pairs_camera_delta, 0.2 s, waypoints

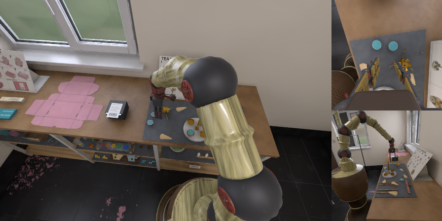R -37 13 918, 0 57 82, 21 -80 56, 48. Base. Camera 865, 0 -57 -82

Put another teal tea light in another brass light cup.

position x=-34 y=-15 z=+29 rotation rx=+0.4 ry=+1.7 rz=+3.1 grip=+4 | base forward=+0 left=+0 turn_left=+0.0
